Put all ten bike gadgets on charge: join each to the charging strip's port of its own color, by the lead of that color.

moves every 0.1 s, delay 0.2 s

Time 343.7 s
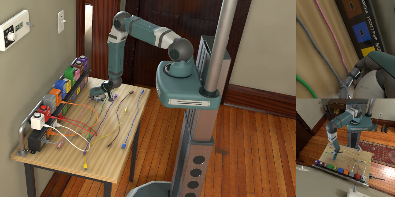C533 R458804693506591540401500515001t518534606i519556608m507544564e492666668

R523488494500498498500t500505498i501495497m500500499
R535488486501496496500t500504498
R543488481501496496500i501496498
R546488479501495495500t500505497i501495497
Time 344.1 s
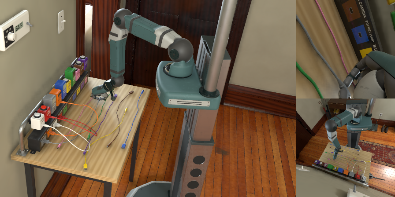C533 R463801690508591541401502513001t518535606i519556608m507545563e493663668

R547487477501495495500t500506497i501494496
R546487475501494495500t500507497i501492496
R543487473501493495500t500509496i501492495
R540487471501492495500t501510495i502491494
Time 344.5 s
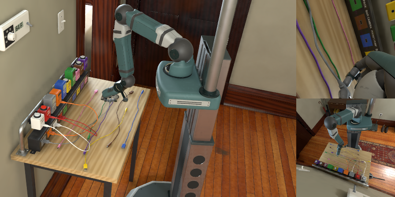C533 R480795679511589544401509507001t518535606i519556608m507545563e494657667

R535485468502489495500i502490494
R528482465502486495500t501511495i502489494
R514479463502482495500
R500477464501479495500
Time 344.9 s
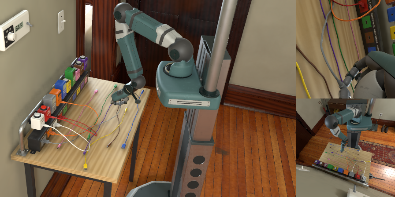C533 R494788665511587548401516494001t518535606i519556608m507545563e493654664

R485477469501478495500
R475477474502479495500
R470477474502479496500
R470477472502480497500t504508496
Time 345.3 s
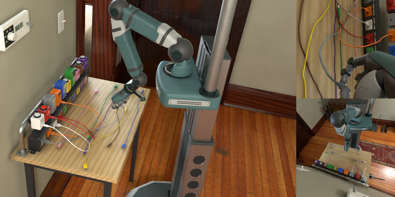C533 R491779650503585553409524466000t516536606i525554608m507545563e488645650

R473477468502480497500t503505498i495494496
R476477465502480496500t503503499i495495497
R479477461502479496500
R483478458503479497500t502506497i500494496
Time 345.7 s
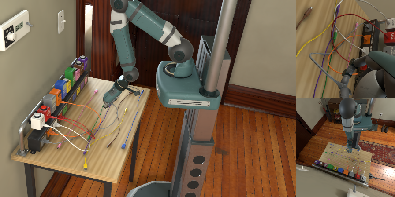C533 R478769637491583555424530443000t517536606i521555608m507545563e490629632

R487480456503479498500t502507497
R491481454503479497500t501509496i501493495
R495481452503479497500t501510495i502492495
R499481450503479498500i502491494
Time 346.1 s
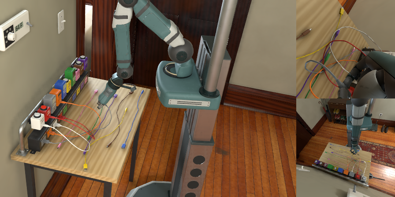C533 R471759620478581554445536424000t519535607i519555608m507545563e498617616

R502480450503479498500t501511494i502490494
R501481454504480497500
R485487468505485497500
R467494486505491497500t501510495i496490493
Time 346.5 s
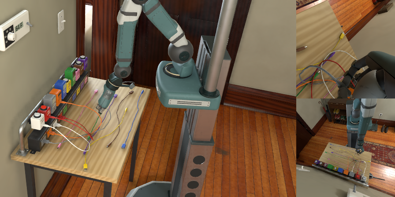C533 R470751601466580550471542414000t519536606i523555608m507545563e508609605

R457502504505497497500t502507497i495492495
R457508517504501498500t502508496i495491494
R460515523503502498500t502509495
R462520524503502498500t502510494
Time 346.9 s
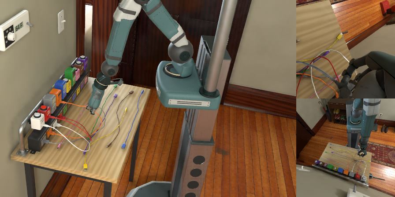C533 R456749598463578551484549414000t519536606i522555608m507545563e510608603

R465526524503501498500
R468531523503500498500
R471533521503499498500t500510495
R473531518502499498500
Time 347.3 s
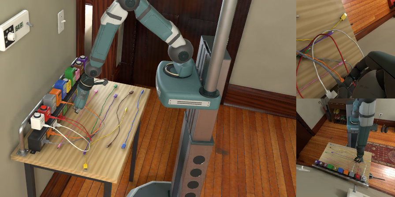C533 R440758608467576556483553417000t520535606i519555608m507545563e499617607

R474525514502500499500
R474519511
R479512508
R485507505500501500500
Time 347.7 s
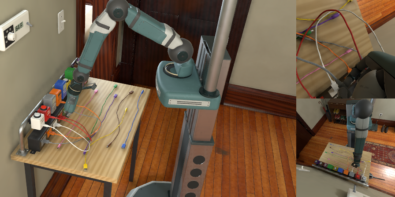C533 R428769614469576558485556419000t520535606i519555608m507545563e488631611

R492503502t500509496i502492495
Rt499505498i501495497
Rt499504498
hold
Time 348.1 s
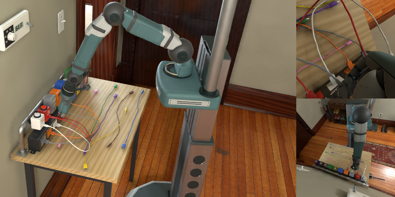C533 R422772616470576558485556419000t520535606i519555608m507545563e485636612

Ri501495497
hold
R501500499
R500500498
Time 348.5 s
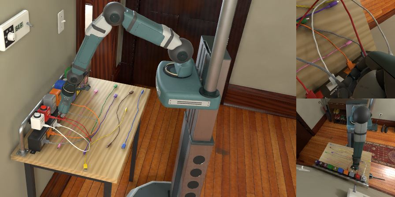C533 R422772616469575558485556419000t519535607i519555608m507545563e485636612

R499500496
hold
R500501498
hold
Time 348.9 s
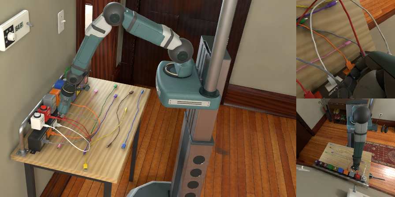C533 R421772615469576558485556419000t519535607i519555608m507545563e485636612

hold
hold
R502500500500500498500
R501501500500501495500
R500502500500501491500
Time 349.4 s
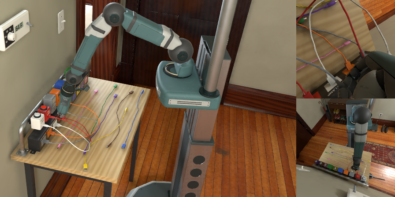C533 R421772615469576558485556419000t519535607i519555608m507545563e485637611

R498503501500502488500
R499502501500502489500
R500501501500501492500
hold
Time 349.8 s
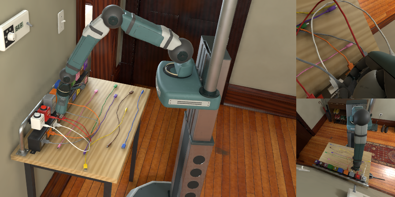C533 R421773615481579559491558419000t519535607i519555608m507545563e483639611

hold
R502500500500500500500
hold
R501500500
R497501500500500499500
R494502501500499498500
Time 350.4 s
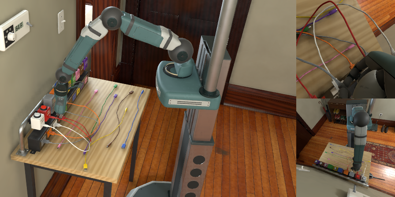C533 R421773615486579559494559419000t519535607i519555608m507545563e482641612

R493502502
R494501502500500499500
R496499501
R497498500500500500500
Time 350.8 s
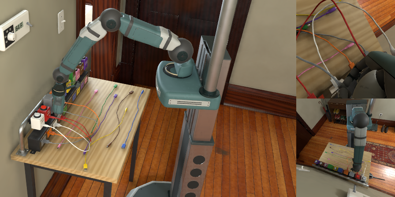C533 R418774616487579559496559420000t519535607i519555608m507545563e482644612

R496497499t499505498
R497497499t499506497i501494496
R497498499t499507497i501493496
Rt499509496i502492495
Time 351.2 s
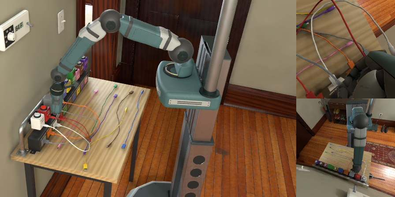C533 R417773616487579559496559420000t520535607i519555608m507545563e481645612

Rt499510495i502491494
Ri501490494
Rt498511494
R500500499500499500500
